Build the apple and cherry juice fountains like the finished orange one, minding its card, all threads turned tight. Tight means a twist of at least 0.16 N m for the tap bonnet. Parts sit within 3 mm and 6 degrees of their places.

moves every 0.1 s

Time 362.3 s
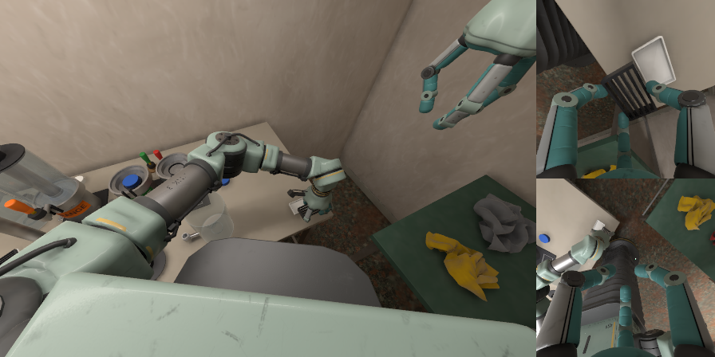C554 R572542315500600500550500413032t500476647i520512646m479512646e624510277 L542656327500600500458501591058t500540647i528479646m472479646e474577324

Li502502500m498502500
Li500503500m500503500
Lt500493499i497504499m503505499
L498499501t500491499i495506499m505506499
L494501510499500501500i496505499m504505499
L489505521497500501500t500493499i499503500m501504500
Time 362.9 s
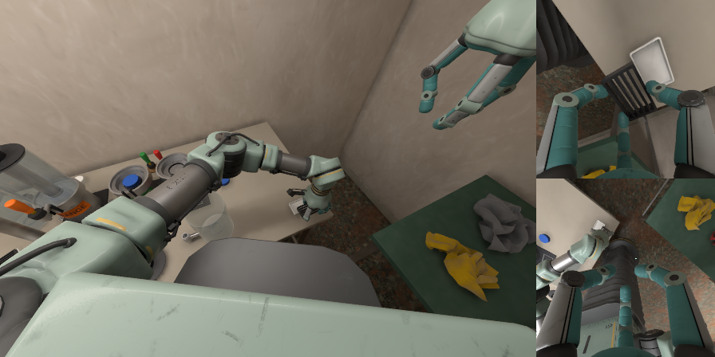C554 R572542315500600500550500413032t500476647i520512646m479512646e624510277 L542656328500600499458501591056t500540647i527480645m473480646e474577324

L485510530494500502500t500494499i500502500m499503500
L484515532490501502500t500495499i502503500m498503500
L487518524491501502500t500496499i503503500m497503500
L492519513493500501500i503503500m497502500
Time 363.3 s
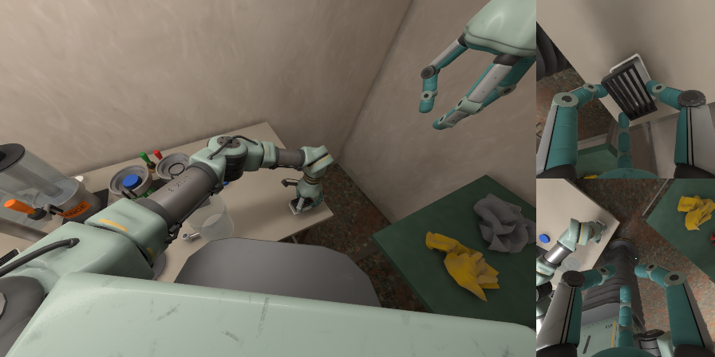C554 R572542315500600500550500413032t500476647i520512646m479512646e624510277 L537661338498599490458508590058t500540647i528480646m471480646e475579323

L496514504497500500500t500496499i503502500
hold
Lt500494499i500503500m501503500
Lt500492499i496505499m505505499
